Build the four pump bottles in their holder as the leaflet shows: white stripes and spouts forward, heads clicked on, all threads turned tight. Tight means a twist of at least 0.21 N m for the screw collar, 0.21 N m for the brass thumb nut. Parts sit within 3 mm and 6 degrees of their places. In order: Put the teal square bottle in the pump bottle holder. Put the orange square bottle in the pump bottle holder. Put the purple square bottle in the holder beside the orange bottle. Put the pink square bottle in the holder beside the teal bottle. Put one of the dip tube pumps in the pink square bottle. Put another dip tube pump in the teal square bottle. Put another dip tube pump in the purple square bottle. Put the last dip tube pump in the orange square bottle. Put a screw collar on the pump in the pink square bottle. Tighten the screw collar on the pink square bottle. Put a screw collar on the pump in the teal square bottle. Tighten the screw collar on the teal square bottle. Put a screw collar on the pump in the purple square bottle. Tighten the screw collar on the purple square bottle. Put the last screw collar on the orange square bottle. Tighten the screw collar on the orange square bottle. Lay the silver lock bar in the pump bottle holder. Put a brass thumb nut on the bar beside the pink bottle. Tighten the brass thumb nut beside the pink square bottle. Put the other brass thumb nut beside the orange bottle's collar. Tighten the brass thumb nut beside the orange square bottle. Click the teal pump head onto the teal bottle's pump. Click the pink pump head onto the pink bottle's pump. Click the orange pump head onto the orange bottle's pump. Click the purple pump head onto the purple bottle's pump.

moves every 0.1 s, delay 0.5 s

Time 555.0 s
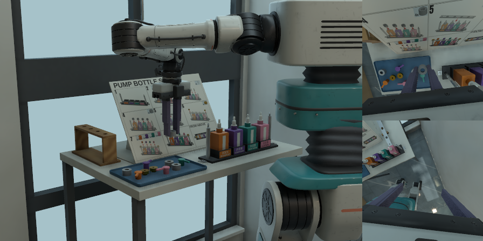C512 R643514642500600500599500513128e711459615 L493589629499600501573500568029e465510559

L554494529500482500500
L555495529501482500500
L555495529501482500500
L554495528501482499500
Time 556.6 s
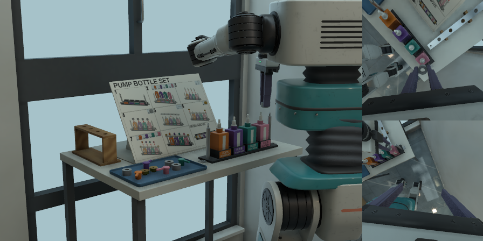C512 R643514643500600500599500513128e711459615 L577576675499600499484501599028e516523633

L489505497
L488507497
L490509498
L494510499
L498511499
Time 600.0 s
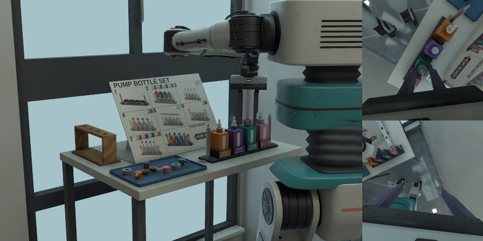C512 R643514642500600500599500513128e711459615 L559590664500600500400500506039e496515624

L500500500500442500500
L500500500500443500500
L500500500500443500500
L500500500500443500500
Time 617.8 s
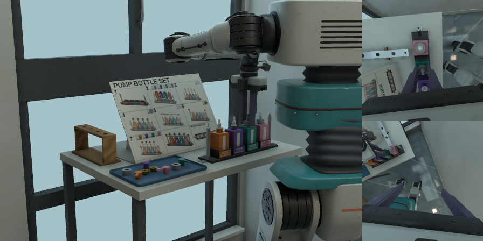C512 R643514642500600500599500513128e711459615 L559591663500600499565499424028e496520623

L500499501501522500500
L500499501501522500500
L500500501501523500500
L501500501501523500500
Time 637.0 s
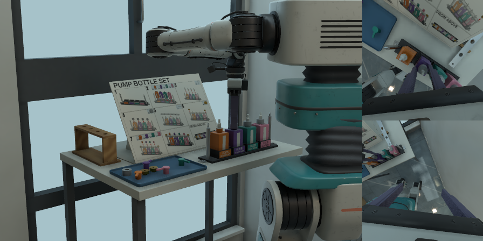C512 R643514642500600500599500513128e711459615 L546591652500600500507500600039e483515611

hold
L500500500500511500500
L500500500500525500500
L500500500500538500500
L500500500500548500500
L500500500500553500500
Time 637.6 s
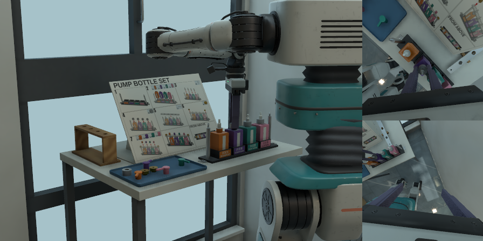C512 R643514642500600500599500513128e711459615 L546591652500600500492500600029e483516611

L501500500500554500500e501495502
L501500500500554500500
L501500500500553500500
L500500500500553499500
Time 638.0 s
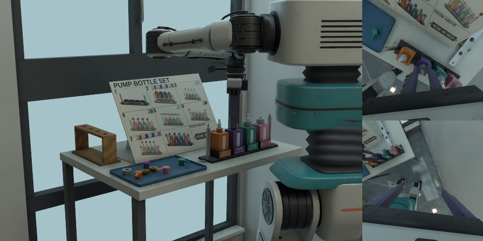C512 R643514642500600500599500513128e711459615 L546591652500600500526500597029e483515611

L500500500499554499500
L501500500499554499500e499495500
L501500499500554499500
L501500499500554499500
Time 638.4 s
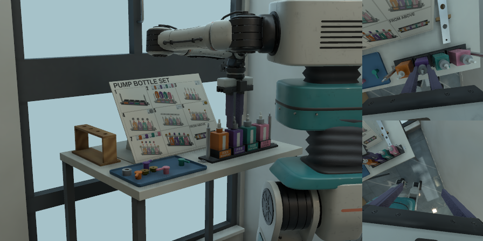C512 R643514642500600500599500513128e711459615 L546591652499600500588501548029e483514612

L500500499499554499500
L500500499499554500500e501497501
L501500499499553500500
L501500499499553499500
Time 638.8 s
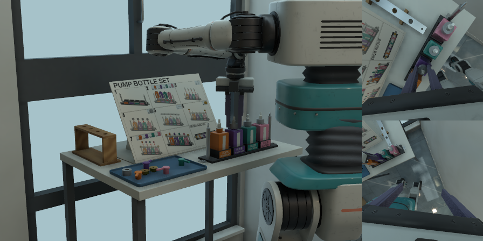C512 R643514642500600500599500513128e711459615 L546591652500600500595500469029e483513612

L500501499499554499500
L500501499499554500500e500494501
L500500499499552500500
L500500499499542500500
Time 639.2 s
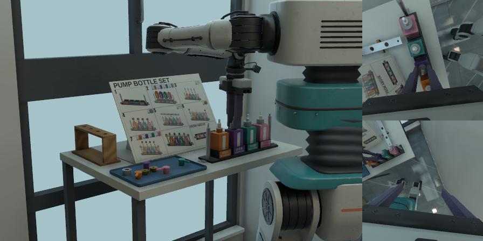C512 R643514643500600500599500513128e711459615 L546591652499600501542501409029e483512612

L500500499499530500510
L500500499499517500500
hold
hold
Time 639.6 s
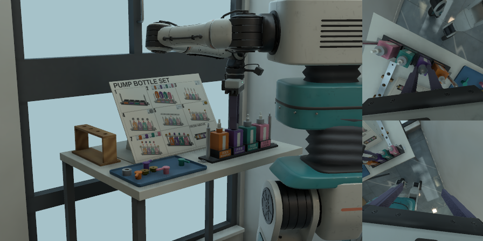C512 R643514642500600500599500513128e711459615 L546591652500600501463501407029e483510612

L500500501
L500500501
L500500500500499500500
L500500500500493500500
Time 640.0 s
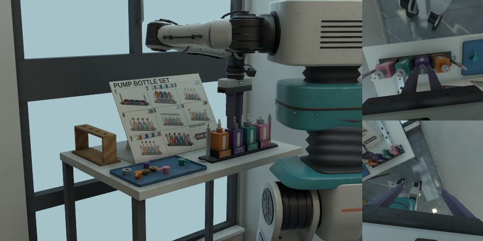C512 R643514642500600500599500513128e711459615 L546591652500600501424500435029e483510612

L500500500500485500500
L500500501500476500500
L500500501500470500500
L500500500500473500500
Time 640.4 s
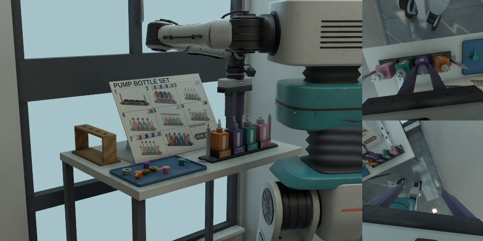C512 R643514642500600500599500513128e711459615 L546591652500600500424500435039e483510612

L500500499500481500461
L500500499500490500500
L500500500
hold
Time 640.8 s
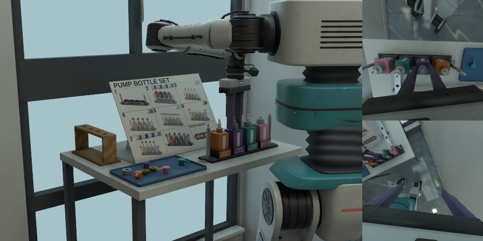C512 R643514642500600500599500513128e711459615 L546591652500600500440500420039e483510612

hold
hold
hold
hold
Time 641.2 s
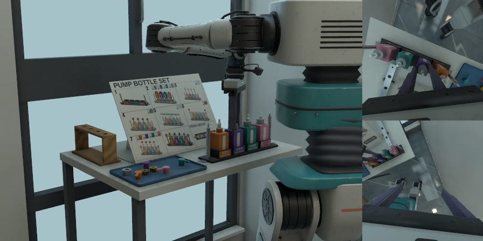C512 R643514642500600500599500513128e711459615 L546591652500600500467500406039e483511612

L500500500500510500500
L500500500500519500500
L500500500500522500500e502496502
L500500500500523500500
L500500500500523500500
L500500500500523500500
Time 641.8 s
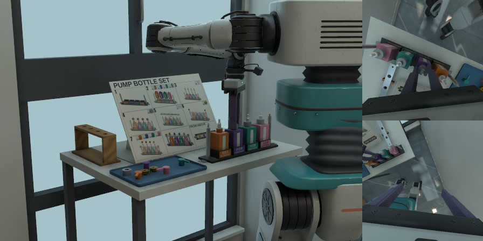C512 R643514642500600500599500513128e711459615 L546591652500600500465500406029e483511612

L500500500500523500500
L500500500500523500500
L500500500500523500500
L500500500500522500500
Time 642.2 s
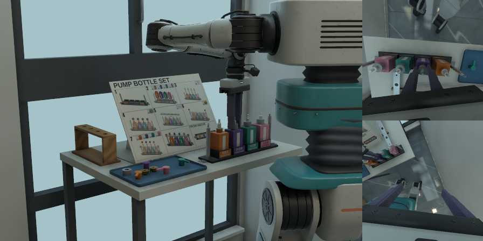C512 R643514642500600500599500513128e711459615 L546591652500600500439500421029e483510612

L500500500500517500500
L500500500500492500500
hold
hold
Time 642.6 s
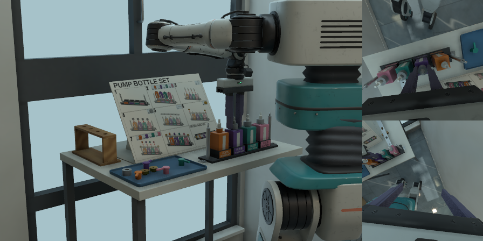C512 R643514642500600500599500513128e711459615 L546591652500600500414500450029e483510612

hold
hold
L500500500500508500500
L500500500500517500500
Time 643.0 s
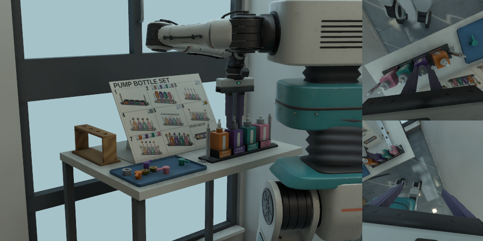C512 R643514642500600500599500513128e711459615 L546591652500600500410500456028e483510612

L500500500500525500500
L500500500500531500500
L500500500500533500500
L501500500500533500500
L501500500500529500500
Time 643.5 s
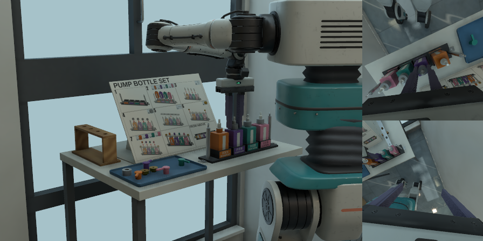C512 R643514642500600500599500513128e711459615 L546591652500600500409500459028e483510612

L501500500500523500510e501497501
L501500500500514500500
hold
hold
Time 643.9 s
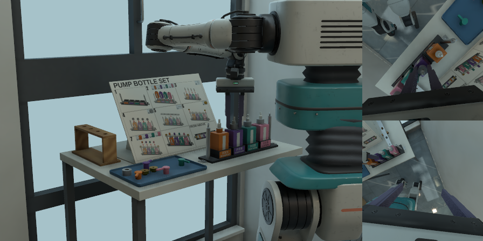C512 R643514642500600500599500513128e711459615 L546591652500600500400500499029e483510612

hold
hold
L499500500
hold
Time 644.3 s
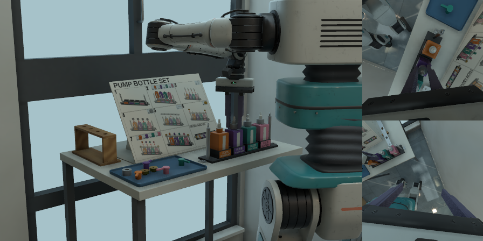C512 R642514642500600500599500513128e711459615 L546591652500600500405500531029e483509613

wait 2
L500490500
L499478499
L495464496500496500500
L488456492500491500500
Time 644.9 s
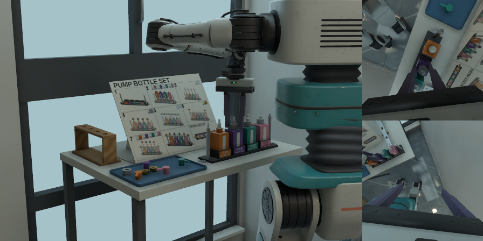C512 R643514642500600500599500513128e711459615 L546591652500600500405500532039e483509613

L476463484500483500500
L464477476499474500500
L456495471499469500500
L453508468499466500500
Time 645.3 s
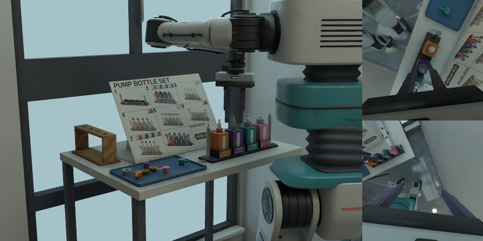C512 R643514643500600500599500513128e711459615 L545584651500600500405500532039e483507612

L453514467499465500500
L453515468499466500500
L453516468499466501500
L453516468499466501500
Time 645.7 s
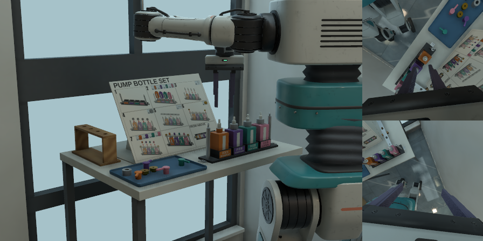C512 R643514642500600500599500513128e712459615 L533571643500600501400500501039e475502600

L453515468500466500500e502506440
L452515469500466501500e508506442
L453515468499465501500e511506448
L453515468499465500500e513503454
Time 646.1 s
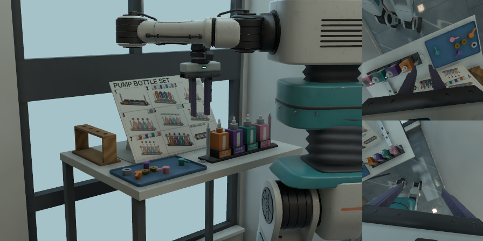C512 R643514642500600500599500513128e712459615 L512577629501600500413501450039e466505574

L453515469500466500500e515503459
L453516469500467501500e515503464
L455518470500468501500
L459521472499470501500
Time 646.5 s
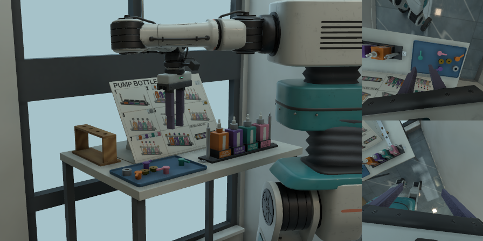C512 R643514642500600500599500513128e711460615 L492584615500600500450500413039e466508547

L467526478499476501500
L476529484500483501500e502503498
L487525491500490501500
L495518497
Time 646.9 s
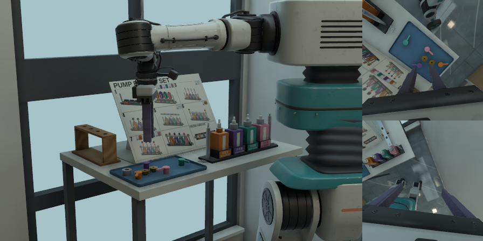C512 R643514642500600500599500513128e711459615 L471591601501600500500500400039e473510528

L499510499
hold
L500500500500500500500
hold
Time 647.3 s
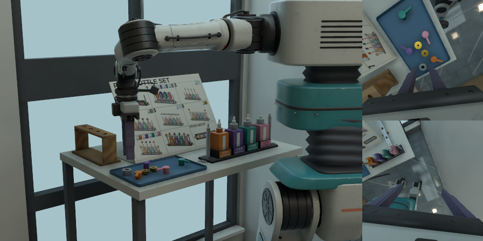C512 R643514642500600500599500513128e711459615 L458602592500600500533500406039e475510523

hold
L500505501
L499511502
L499513501
L499513500
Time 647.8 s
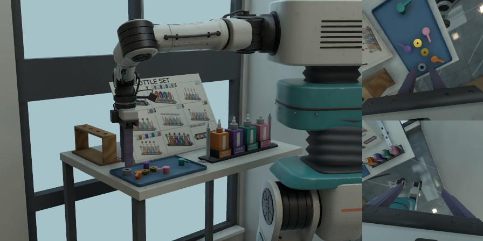C512 R643514642500600500599500513128e711459615 L457606591500600500534500406039e475510524

L500512500
L500509500
L500505500
hold
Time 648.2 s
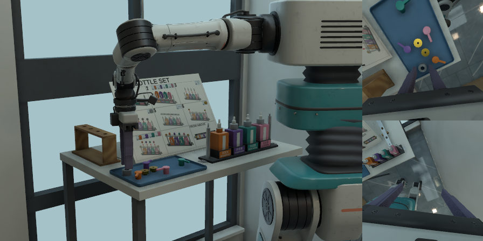C512 R643514642500600500599500513128e711459615 L457609592500600500534500406039e474510526

hold
L500500500500501500460
hold
hold
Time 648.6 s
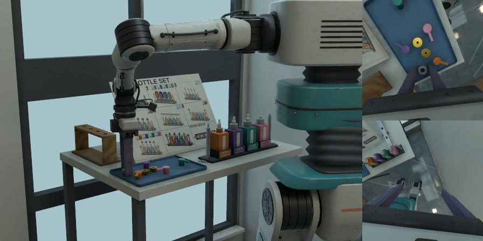C512 R643514642500600500599500513128e711459615 L457614592500600500534500406039e473510528

hold
hold
hold
hold
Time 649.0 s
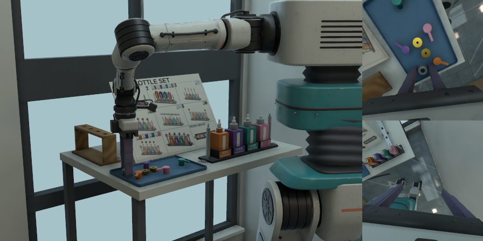C512 R643514642500600500599500513128e711459615 L457614592500600500533500406039e473509528

hold
L500489500500499500500e504503492
L502477501500497500500
L508465505500491500500
L516458510500483500500
L528461517500471500500e500502501
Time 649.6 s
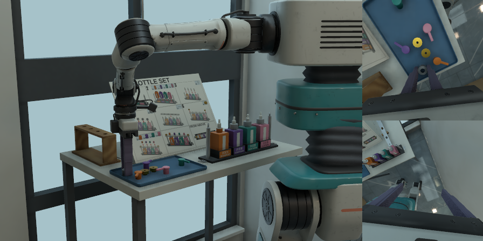C512 R643514642500600500599500513128e711459615 L457614592500600500533500406029e473509528

L538469523500460500500e495504510
L542479526500455499500e491504519
L542486526500455499500e488501526
L541489526500455499500e487499531
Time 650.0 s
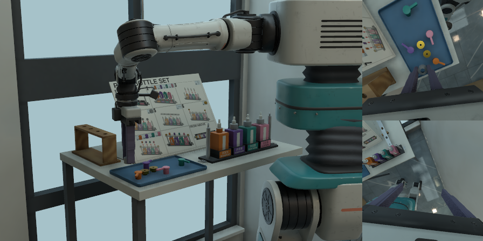C512 R643514642500600500599500513128e711459615 L460602593500600500543500410029e475510524

L542489525500455499500
L542489525500455500500
L541489526500455500500
L541489526500455499500
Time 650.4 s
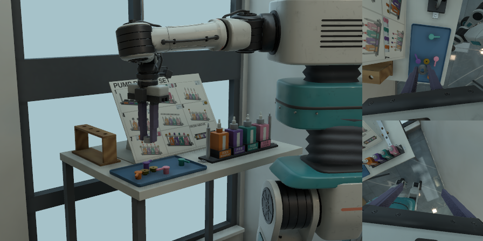C512 R643514642500600500599500513128e711459615 L476590603500600500586500449029e473511528

L542489526501454499500
L543488526501453500500
L543488527500453500500e504488556
L543489527500453500500e508486557
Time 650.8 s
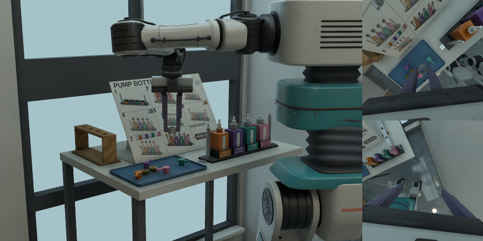C512 R643514642500600500599500513128e711459615 L494585615499600500599501515029e467509543

L543489527501453500500
L541489525501455499500
L535493521500461499500
L527498517500469499500
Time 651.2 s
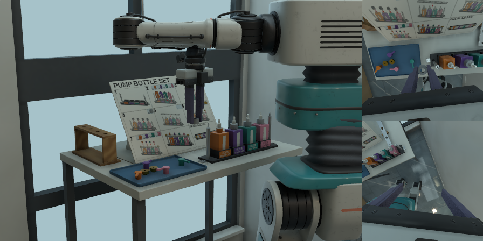C512 R643514642500600500599500513128e711459615 L512580626499600500566500575029e465506566

L517504511501480500500
L509507506501490500500
L504505502500496499500
hold
